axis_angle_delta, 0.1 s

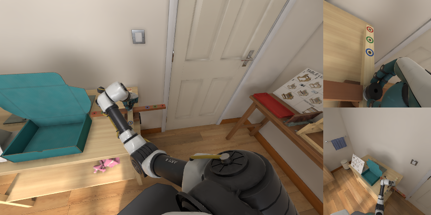R 600 -255 105, 0 2 -100, 62 -79 -1, 25, tips 15 26 124, 24 66 126, 6 65 125, -10 42 56, -22 42 51. Base. Head -40 42. Camera 83 -56 622, 53 -48 -70, -64 -77 4

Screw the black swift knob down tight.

position: 0.1 0.1 0.0; rotation: -0.02 0.02 -1.00 29.5; gripper: 0.9; thumb: 0.3 1.8 -0.5; index: -0.2 -1.2 -0.3; middle: 0.0 -0.7 -0.3; ring: -0.1 0.1 -0.1; little: 0.0 0.0 0.0
base: 0.0 0.0 0.0
head: 0.1 0.0
